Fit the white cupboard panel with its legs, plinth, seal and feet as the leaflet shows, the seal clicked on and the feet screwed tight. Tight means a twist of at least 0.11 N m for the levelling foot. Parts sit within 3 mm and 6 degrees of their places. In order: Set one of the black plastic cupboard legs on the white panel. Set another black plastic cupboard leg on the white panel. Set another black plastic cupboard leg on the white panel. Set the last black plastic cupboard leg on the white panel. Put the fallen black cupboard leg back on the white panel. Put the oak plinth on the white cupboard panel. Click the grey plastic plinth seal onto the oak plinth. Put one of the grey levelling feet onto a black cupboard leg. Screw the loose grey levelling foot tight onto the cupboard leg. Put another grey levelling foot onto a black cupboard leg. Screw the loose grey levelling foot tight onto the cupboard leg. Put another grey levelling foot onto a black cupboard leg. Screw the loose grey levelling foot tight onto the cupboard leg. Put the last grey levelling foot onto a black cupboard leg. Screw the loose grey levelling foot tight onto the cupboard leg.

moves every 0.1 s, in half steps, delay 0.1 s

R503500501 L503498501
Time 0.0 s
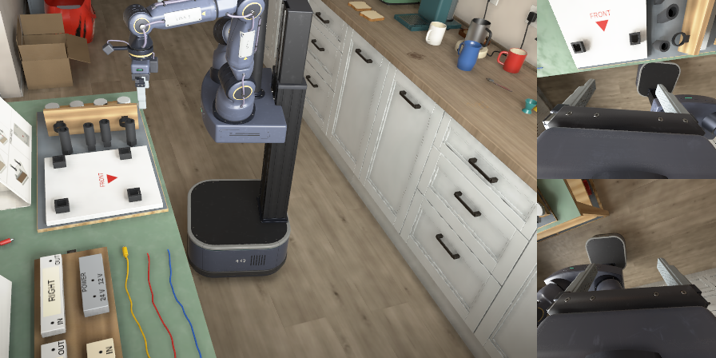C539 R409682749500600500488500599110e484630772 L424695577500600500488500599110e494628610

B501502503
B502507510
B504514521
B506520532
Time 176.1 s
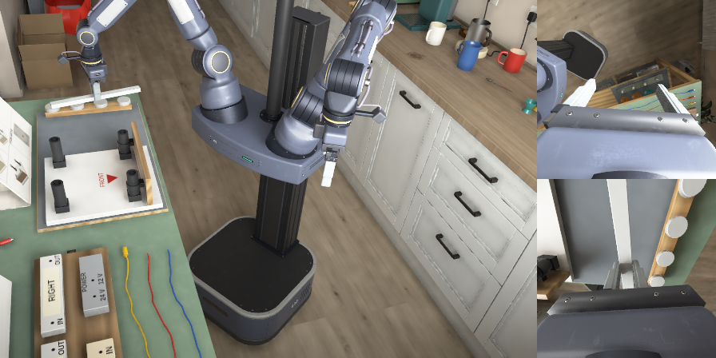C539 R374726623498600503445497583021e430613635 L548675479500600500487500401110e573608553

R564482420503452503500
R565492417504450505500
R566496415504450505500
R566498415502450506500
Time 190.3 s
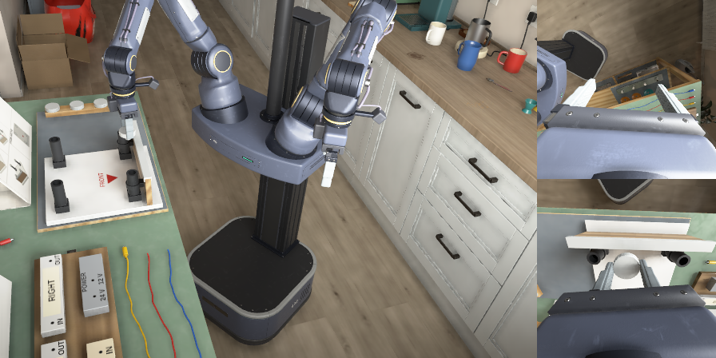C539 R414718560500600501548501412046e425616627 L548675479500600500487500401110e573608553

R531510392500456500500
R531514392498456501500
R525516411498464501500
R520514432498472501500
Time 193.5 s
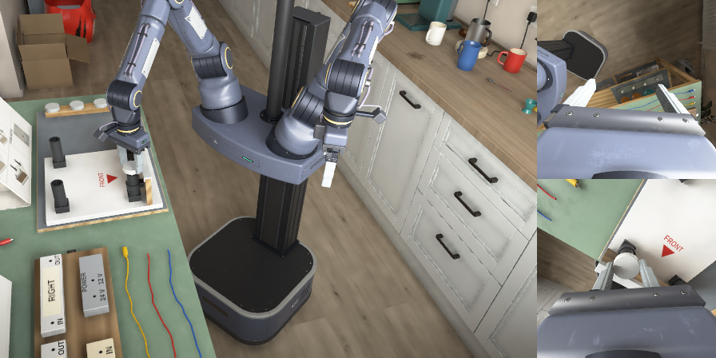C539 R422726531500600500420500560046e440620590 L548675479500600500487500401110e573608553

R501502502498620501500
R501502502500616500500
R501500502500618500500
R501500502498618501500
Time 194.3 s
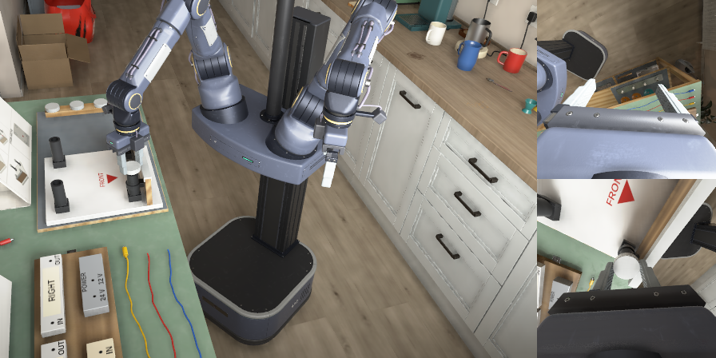C539 R422726531500600501568500573046e457620582 L548675479500600500487500401110e573608553

R501500502500618500500
R501500502500616500500
R501500502500610500500
R501500502498568501500
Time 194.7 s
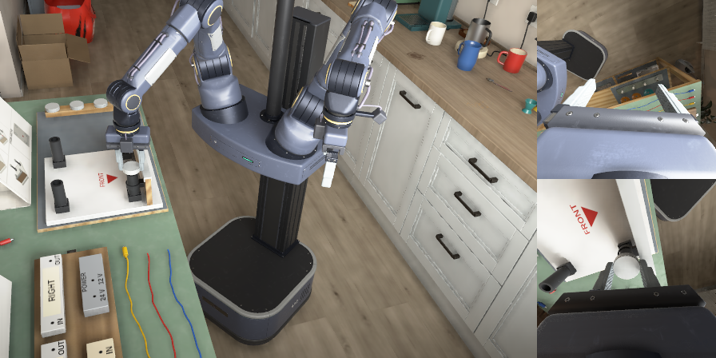C539 R422726531500600501600500499046e466622577 L548675479500600500487500401110e573608553

R501500502498528501500
hold
hold
R501500502499500498510
R501500502499500498509
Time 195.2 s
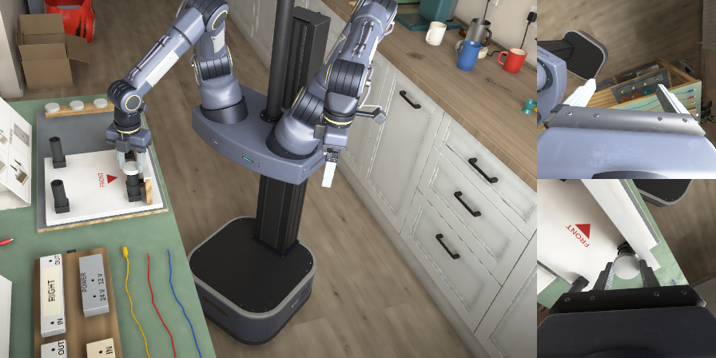C539 R422726531500600501597501477046e469624576 L548675479500600500487500401110e573608553

hold
hold
R499498503500492500500
R499498503500452500500
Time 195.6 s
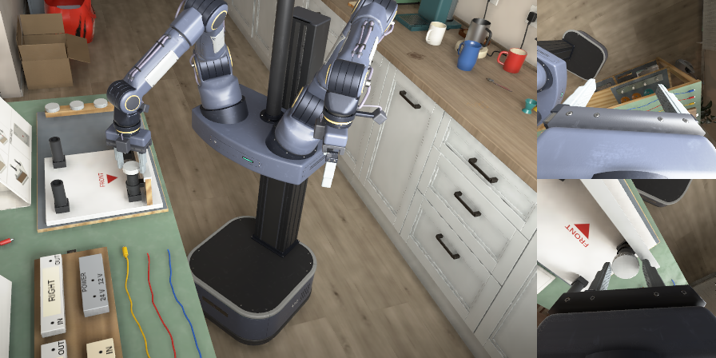C539 R422727531500600501597500477055e469624576 L548675479500600500487500401110e573608553

R499500503500410500500
R499500504500388500500
R499498504500384500500
R499496503500382500500
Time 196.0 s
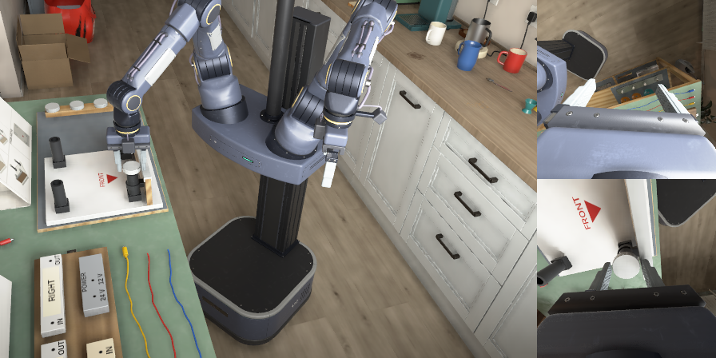C539 R422727531500600501596500529055e464622578 L548675479500600500487500401110e573608553

R499498503500382500500
R501498502499384498500
R501498502499384498500
R499498503500384500500
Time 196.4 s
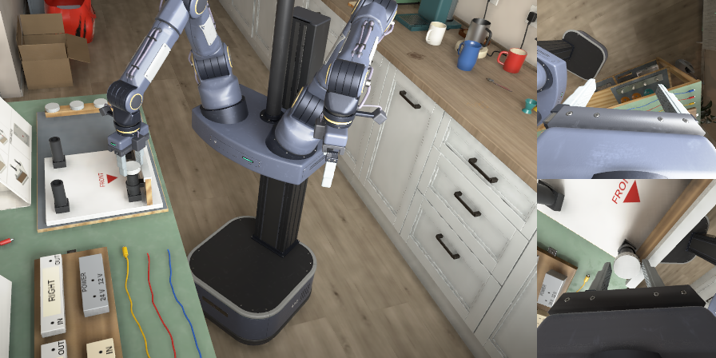C539 R422726531499600501542500591055e455619583 L548675479500600500487500401110e573608553

R499500503500384500500
R501498502500384500500
R501498502500382500500
R501498504500382500500
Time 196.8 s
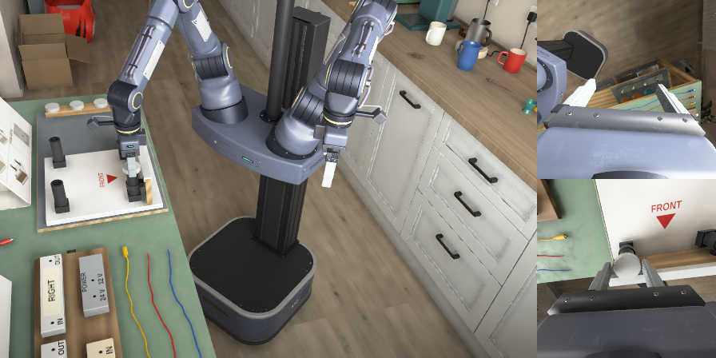C539 R422726531499600500462500592055e446619588 L548675479500600500487500401110e573608553

R499500504499384498500
R499500503499384498500
R499498503500384500500
R501498502500384500500
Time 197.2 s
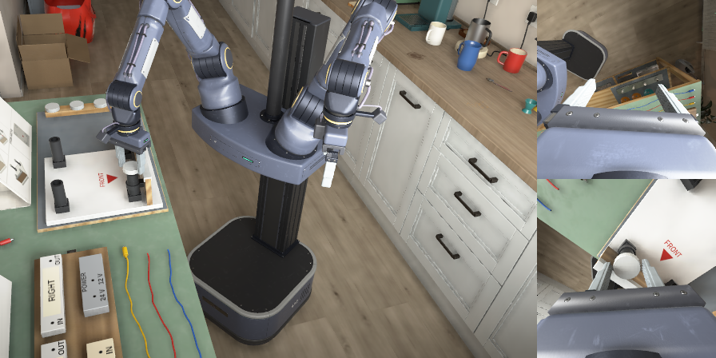C539 R422726531500600499406501533055e438620592 L548675479500600500487500401110e573608553

R501498502500384500500
R501498502500386500500
R501498504500382500500
R501500502500382500500
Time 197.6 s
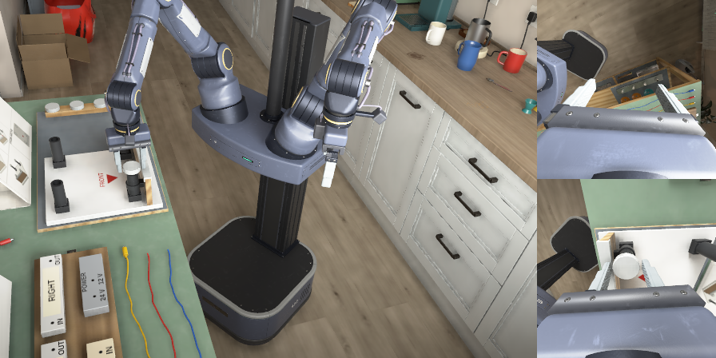C539 R422726531501600500412500453055e431622594 L548675479500600500487500401110e573608553

R501500502500386500500e477512506
R501500502500382500500
R501498502500382500500
R499498504500384500500
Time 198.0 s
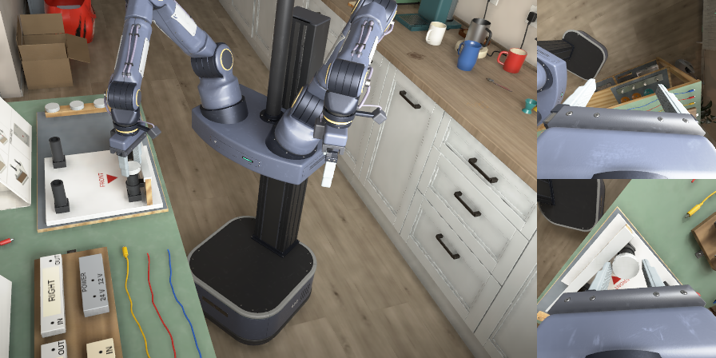C539 R422726531500600501477501403055e425625596 L548675479500600500487500401110e573608553

R499498503499392498500
R501498502499432498500
R501498502498472501500
hold
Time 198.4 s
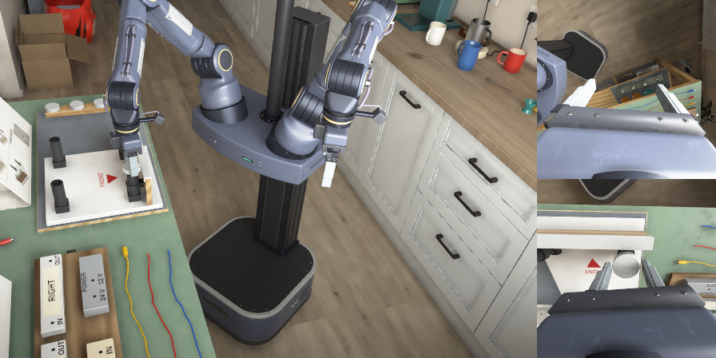C539 R422726531501600501546500411055e420628598 L548675479500600500487500401110e573608553

R501500502500500500487
hold
hold
hold
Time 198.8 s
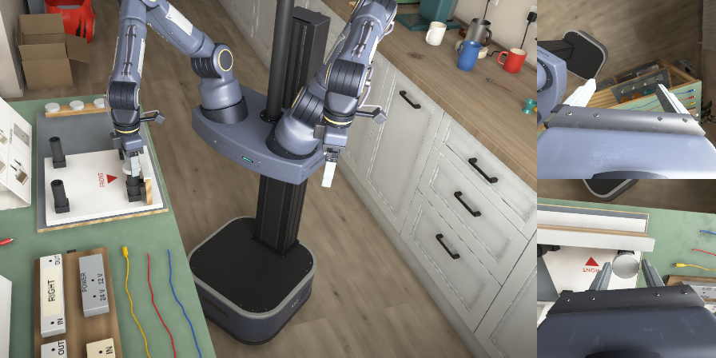C539 R422726531501600501548500412055e420628598 L548675479500600500487500401110e573608553

hold
hold
R501498504500508500500
R501498504500548500500
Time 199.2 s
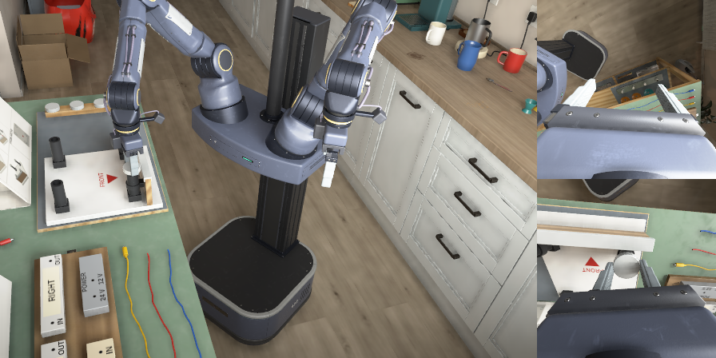C539 R422726531501600501548500412046e420628598 L548675479500600500487500401110e573608553

R501498502500590500500
R501498502500612500500
R501498502500616500500
R501498502500616500500
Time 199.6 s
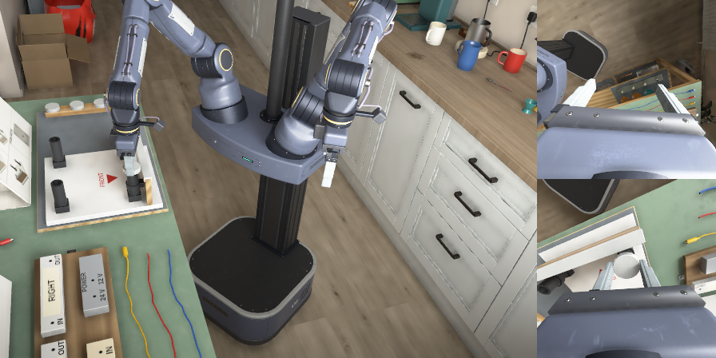C539 R422726531501600500497500400046e424625597 L548675479500600500487500401110e573608553

R501500502500616500500
R501500502500616500500
R501500504500618500500
R501500504500616500500
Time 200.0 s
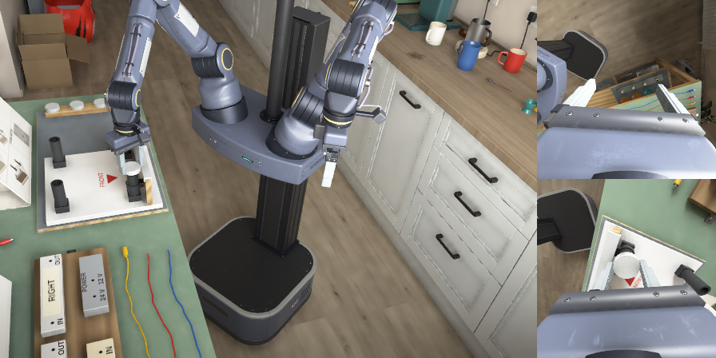C539 R422726531500600500424500435046e430622595 L548675479500600500487500401110e573608553

R501500502499618498500
R501500502499618498500
R503498501499618498500
R503500501499618498500
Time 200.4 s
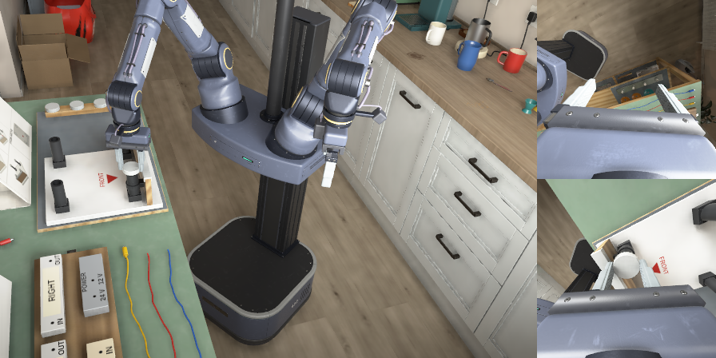C539 R422727531500600499401500512046e436620592 L548675479500600500487500401110e573608553

R503500501499616498500
R501498502499616498500
R501500502499616498500
R501500502498616501500e543498477
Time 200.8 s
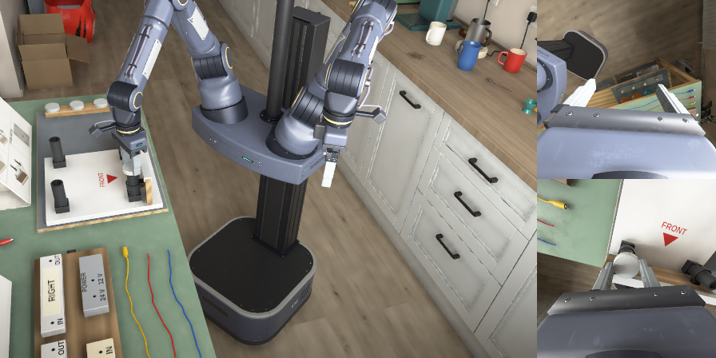C539 R422727531499600500443499582046e444619589 L548675479500600500487500401110e573608553

R500500500498614501500
R500500500498618501500
R500498500498618501500
R501498502498614501500
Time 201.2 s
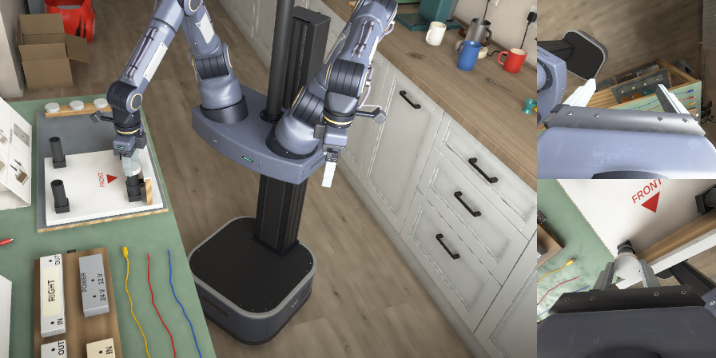C539 R422727531500600501523499597046e453619584 L548675479500600500487500401110e573608553

R501500502498614501500
R499500503498614501500
R499500503501616502500
R499500503501618502500
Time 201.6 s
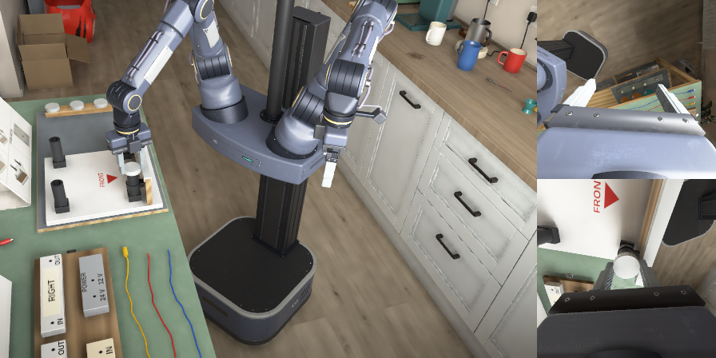C539 R422727531500600501587500549046e461621580 L548675479500600500487500401110e573608553

R501500502501608502510
R501498504500568500509
R499498504500528500500
hold
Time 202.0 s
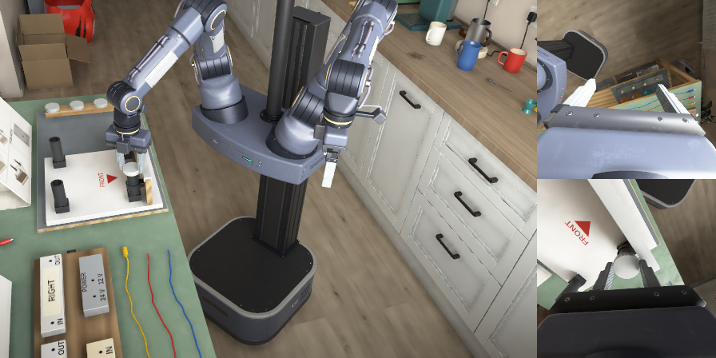C539 R422727530500600501598500479053e469624575 L548675479500600500487500401110e573608553

R499500503
hold
hold
hold
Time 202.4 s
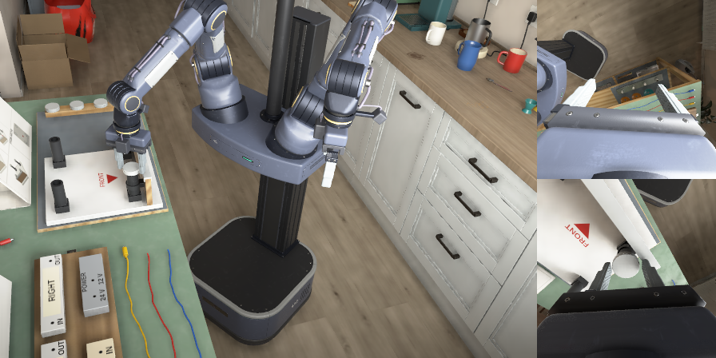C539 R422727531500600501597500478055e469624575 L548675479500600500487500401110e573608553

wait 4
R498500507
hold
hold
hold
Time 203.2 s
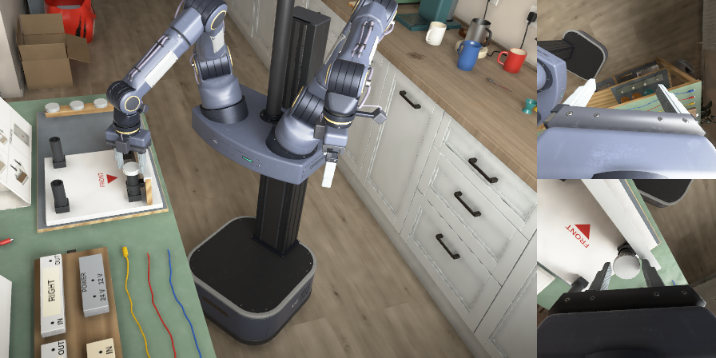C539 R422727531500600501597500478055e469624575 L548675479500600500487500401110e573608553

R501498502500454500500
R501498502500408500500
R499498503498386501500
R499498503498382501500
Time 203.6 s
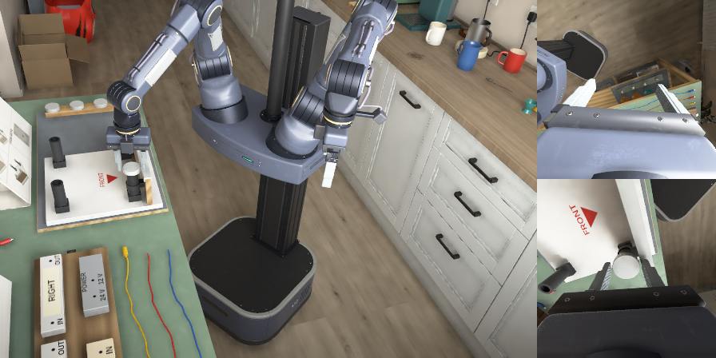C539 R422727531500600501598500518055e466622577 L548675479500600500487500401110e573608553

R499498503500382500500
R499498503500384500500
R499498503500384500500
R501498502500386500500
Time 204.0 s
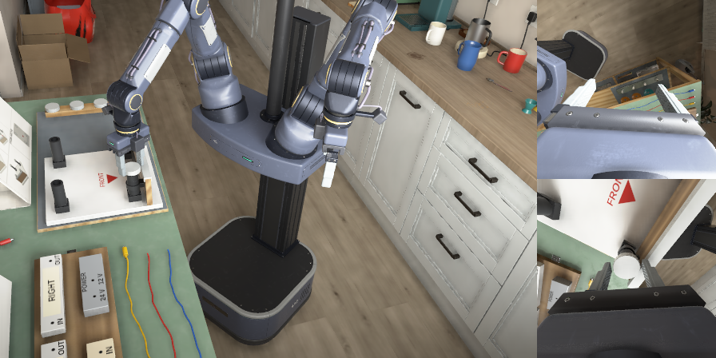C539 R422727531499600500551500586055e456619582 L548675479500600500487500401110e573608553

R501498502500384500500
R501498502500384500500
R499496503500384500500
R499498504500384500500
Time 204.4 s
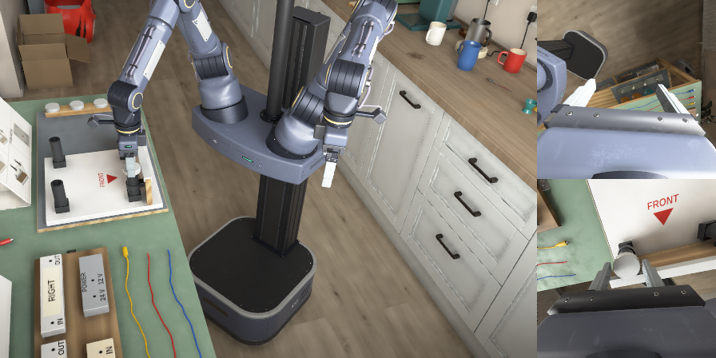C539 R422727531499600499470500596055e448619587 L548675479500600500487500401110e573608553

R501498502500386500500
R501498502502384499500
R501498502500386500500
R499498503500386500500
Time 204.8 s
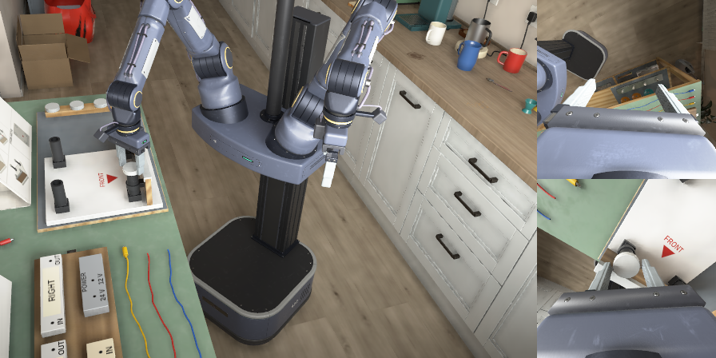C539 R422727531500600500410500543055e440619591 L548675479500600500487500401110e573608553

R501498504500382500500
R501498502500384500500
R501500502500384500500
R499500503500382500500
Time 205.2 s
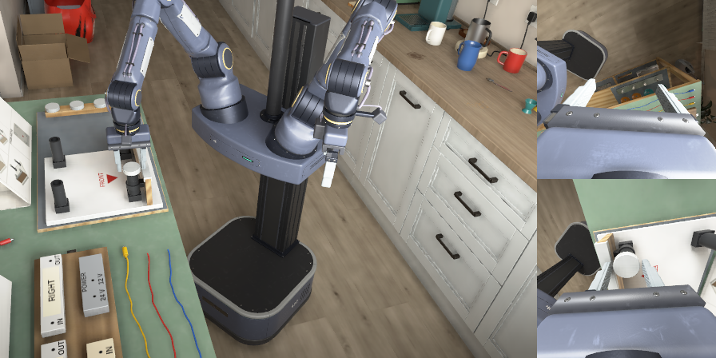C539 R422726531500600499408500462055e432621594 L548675479500600500487500401110e573608553

R501500504500384500500
R501498504500386500500
R501498504500384500500
R499498503500384500500e477514508
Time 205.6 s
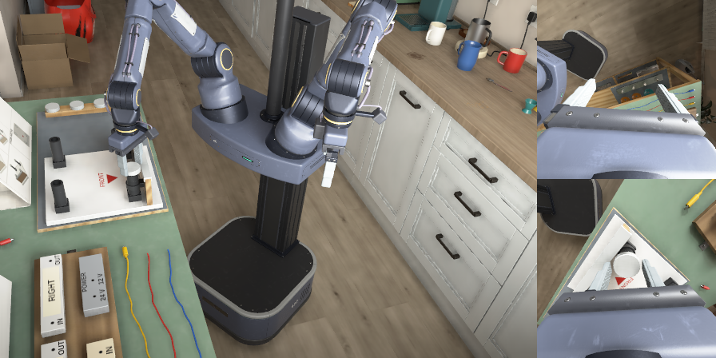C539 R422726531500600500467500406055e426624596 L548675479500600500487500401110e573608553

R501498502500382500500
R501498502500390500500
R501498502500430500500
hold
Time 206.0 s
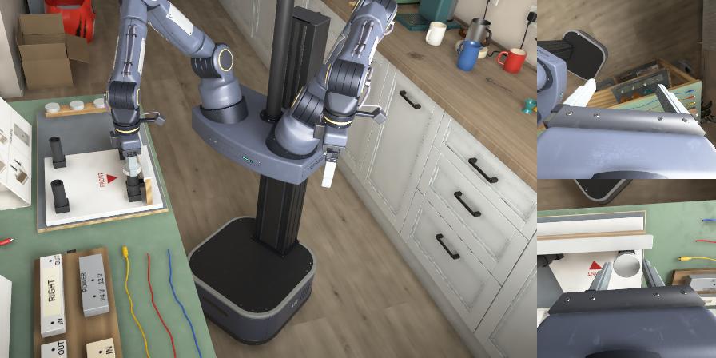C539 R422726531500600501537500407055e421627598 L548675479500600500487500401110e573608553

hold
R501500502500500500487
hold
hold
hold
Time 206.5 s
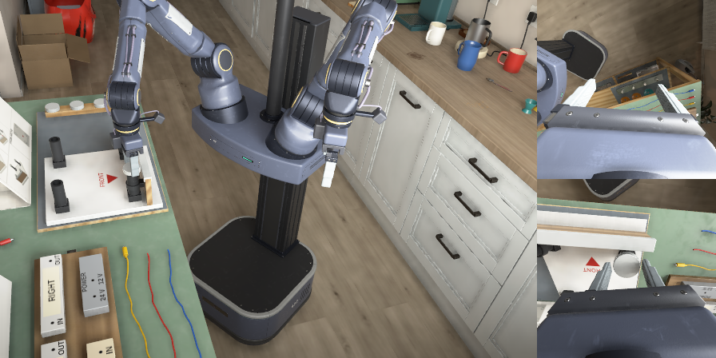C539 R422726531500600501548501412055e420627598 L548675479500600500487500401110e573608553

hold
hold
R501498502500508500500
R501498502500546500500
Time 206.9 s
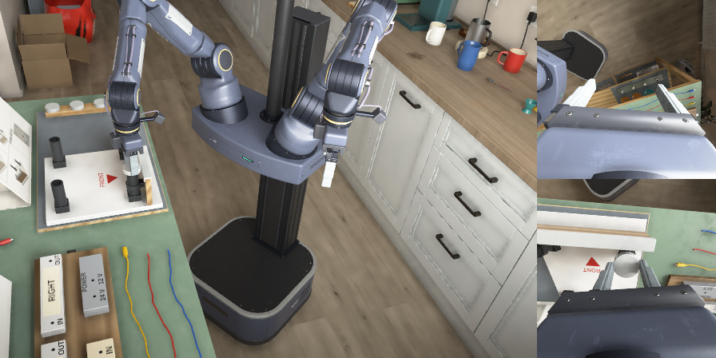C539 R422726531500600501547501412045e420627598 L548675479500600500487500401110e573608553

R501500502498588501500
R501500502498612501500
R501500502498616501500
R499500503500618500500
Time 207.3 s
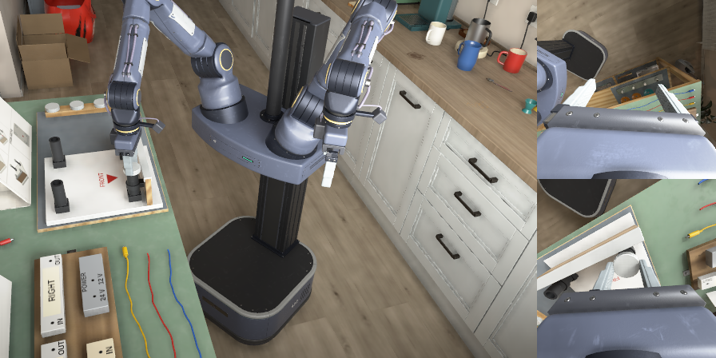C539 R422726531500600500487500401045e424625597 L548675479500600500487500401110e573608553

R499500503500618500500
R499500503500616500500
R501500502498614501500
R501500502501616502500
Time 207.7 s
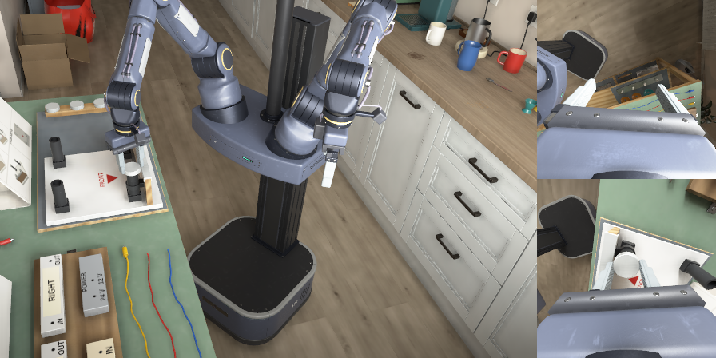C539 R422727531501600500417501444045e429623595 L548675479500600500487500401110e573608553

R499500503501616502500
R499500503500616500500
R499500503500616500500
R499500503501614502500
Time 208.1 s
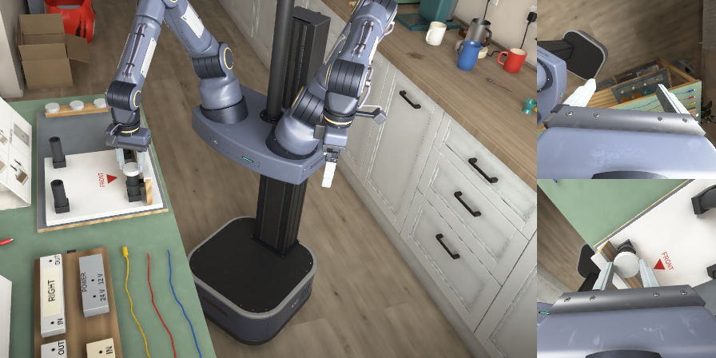C539 R422727531501600499403501524045e436620592 L548675479500600500487500401110e573608553

R499500503501616502500
R499500503501616502500
R499500503501616502500
R499500504501618502500
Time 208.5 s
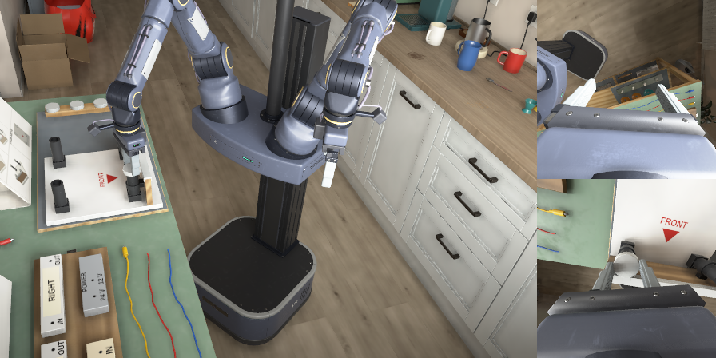C539 R422727531500600500452500588045e443619589 L548675479500600500487500401110e573608553

R499500504500616500500
R499500504500616500500e546504474
R501500504500616500500
R501500502502616499500
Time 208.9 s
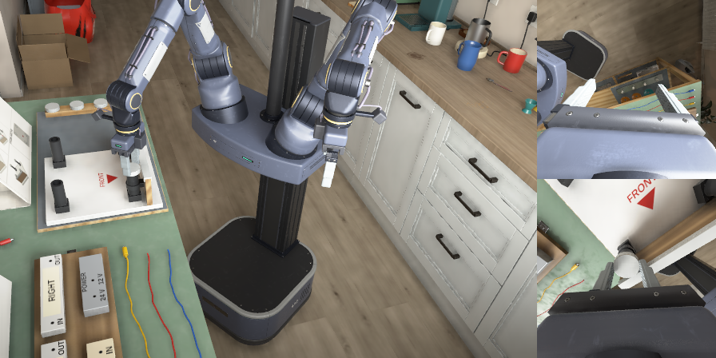C539 R422727531500600500533501594045e452619585 L548675479500600500487500401110e573608553

R501500502502616499500
R501500502500618500500
R501500504500614500500
R499500504500616500500
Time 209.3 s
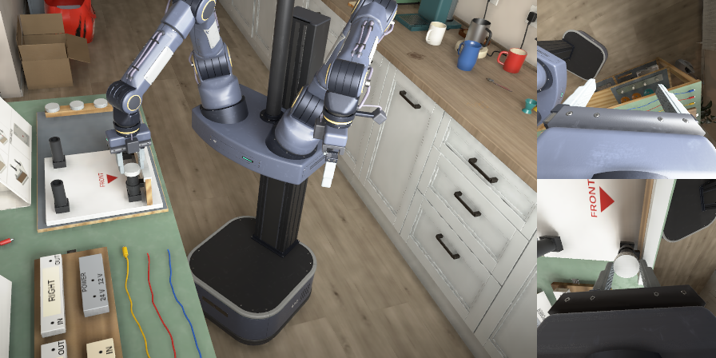C539 R422727531500600500592500539045e461621580 L548675479500600500487500401110e573608553

R501500504500608500510
R501500502500570500500
hold
R499498503500504500500
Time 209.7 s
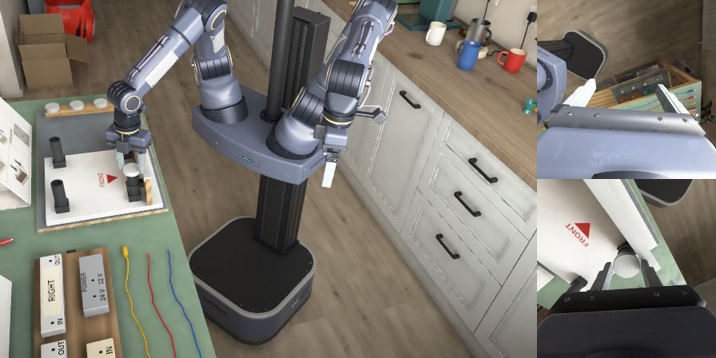C539 R422727531500600500597500478055e469624576 L548675479500600500487500401110e573608553

hold
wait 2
R499500504500454500500
R499500504500408500500
R499498503500384500500
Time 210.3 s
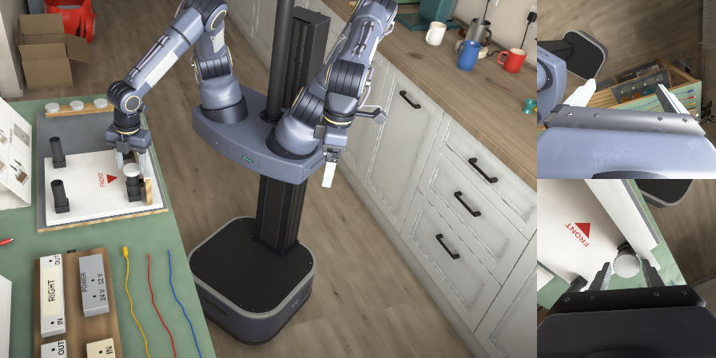C539 R422727531500600501599500488055e468623576 L548675479500600500487500401110e573608553

R499496503500382500500
R501498502500384500500
R501498502500382500500
R501498502500384500500
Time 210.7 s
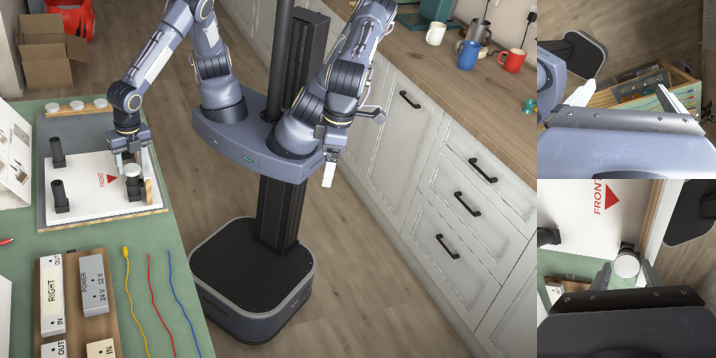C539 R422727531499600501582500557055e459620581 L548675479500600500487500401110e573608553

R499498503500384500500
R499498503500382500500
R499498503499384498500
R501498502499386498500
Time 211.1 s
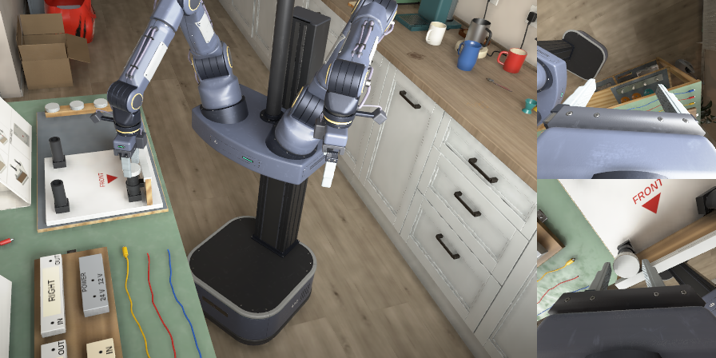C539 R422727531499600500501500600055e450619586 L548675479500600500487500401110e573608553

R501498502500382500500
R501498502500382500500
R499498504500382500500
R499498504500384500500
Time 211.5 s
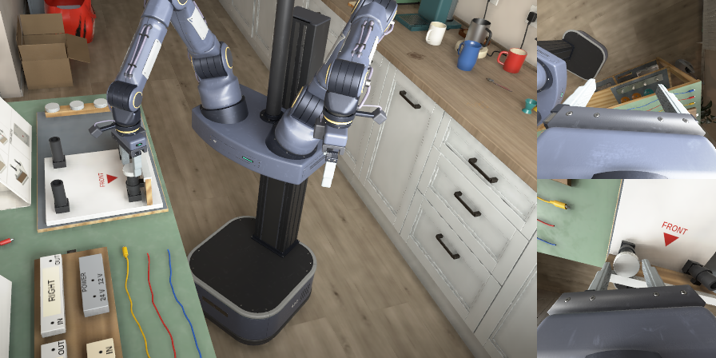C539 R422727531500600500427500569055e442619590 L548675479500600500487500401110e573608553

R501498502500384500500
R501498502500384500500
R501498502500386500500
R501498504500382500500
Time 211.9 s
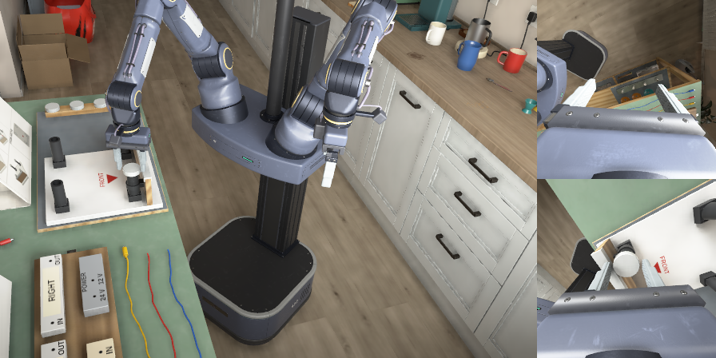C539 R422727531500600500400500492055e434621593 L548675479500600500487500401110e573608553

R501498502500382500500
R499500503500384500500
R501500502500384500500
R501498504500384500500
